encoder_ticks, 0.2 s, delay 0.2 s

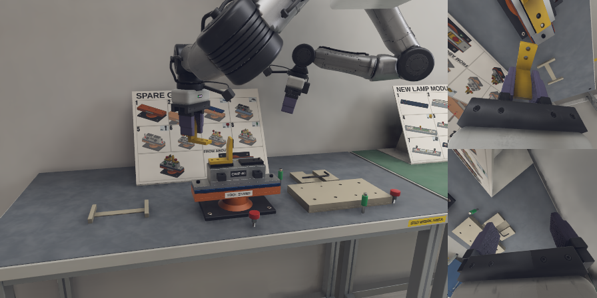R joints -40 0 0 140 0 -87 0, 189 -233 209, 23 0 -97, 0 -100 0, 94. L joints 39 31 -71 101 46 -88 44, 425 119 198, 1 0 -100, 35 94 0, 25. Torso joints 652. Base. Camera 179 923 392, 19 -94 -28, -98 -20 0
1593,2043,2047,3638,2043,1061,2046,94,2493,2397,1240,3199,2574,1051,2545,25,652,0,0,2048

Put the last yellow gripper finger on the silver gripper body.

1593,2043,2047,3638,2042,1061,2046,94,2407,2447,1300,3423,2541,918,2938,0,652,0,0,2048
